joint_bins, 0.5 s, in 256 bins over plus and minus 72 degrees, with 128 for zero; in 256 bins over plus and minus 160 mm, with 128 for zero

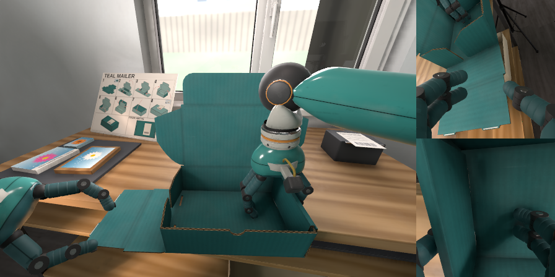R joints 63 29 -55 90 56 -100 -33, 458 -86 804, 1 -9 -100, -10 99 -9, 65, tips 0 -41 145, 12 40 147, -12 40 147. L joints -3 56 -8 116 99 -48 -13, 352 220 831, 34 -78 -53, -83 2 -56, 41, tips 0 29 145, 12 -29 146, -12 -30 146. Torso joints 477. Base. Head 8 24. Camera 199 13 1065, 91 13 -41, 14 -99 0

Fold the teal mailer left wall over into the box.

128 128 128 128 128 128 128 145 128 128 128 128 128 127 128 128 128 109 100 132 105 133 126 16 92 128 128 128 128 128 128 128 128 128 128 128 128 128 128 128
